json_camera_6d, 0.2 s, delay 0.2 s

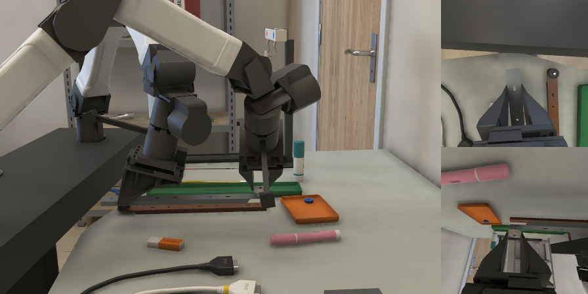R 72 69 934, 5 51 86, -100 -1 6, 24. L -176 89 936, -26 94 24, -3 -25 97, 26. Camera 382, -2 -97 -25
{"right": {"position": [0.072, 0.069, 0.934], "rotation": [-0.043, 0.861, -0.506, -0.998, -0.012, 0.063], "gripper": 0.024}, "left": {"position": [-0.176, 0.089, 0.936], "rotation": [-0.966, -0.240, -0.091, -0.028, -0.252, 0.967], "gripper": 0.026}}

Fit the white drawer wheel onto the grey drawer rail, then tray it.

{"right": {"position": [0.072, 0.076, 0.936], "rotation": [-0.043, 0.861, -0.507, -0.998, -0.013, 0.063], "gripper": 0.019}, "left": {"position": [-0.176, 0.089, 0.936], "rotation": [-0.966, -0.240, -0.091, -0.028, -0.252, 0.967], "gripper": 0.021}}
